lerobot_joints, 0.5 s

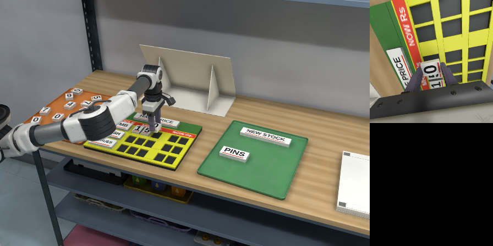R joints 51 107 -94 87 -73 87 94, 800 -62 945, 1 0 -100, -85 -53 -1, 45. Torso joints 592. Base. Camera 103 -1171 1801, 51 67 -55, 79 -61 -1
{"j1.pos": 50.8, "j2.pos": 106.8, "j3.pos": -93.5, "j4.pos": 87.4, "j5.pos": -73.2, "j6.pos": 86.9, "j7.pos": 93.6, "grip.pos": 41, "t1.pos": 592.5, "forward.pos": 0.0, "left.pos": 0.0, "turn_left.pos": 0.0}

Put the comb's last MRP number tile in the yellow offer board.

{"j1.pos": 50.9, "j2.pos": 106.2, "j3.pos": -94.3, "j4.pos": 86.8, "j5.pos": -73.7, "j6.pos": 86.3, "j7.pos": 94.3, "grip.pos": 32, "t1.pos": 592.5, "forward.pos": 0.0, "left.pos": 0.0, "turn_left.pos": 0.0}
